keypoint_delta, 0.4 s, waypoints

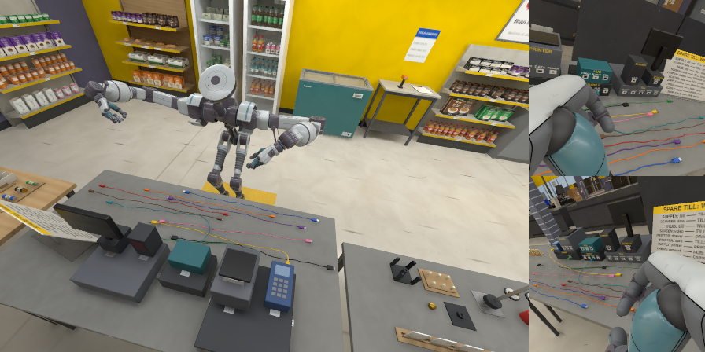R -830 669 1192, 76 65 5, 6 1 -100, 8, tips 24 38 133, 26 78 136, 9 55 93. L -22 717 904, -72 66 23, 29 -3 96, 39, tips 22 -14 151, 24 -92 138, 8 -54 93. Base. Camera 1013, 6 67 74, 100 -9 0

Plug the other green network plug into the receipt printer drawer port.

R500500500500500504500500495t500500500i500500500m500500500 L404519471489503468506502502t502484482i501509497m500499500 B500500500
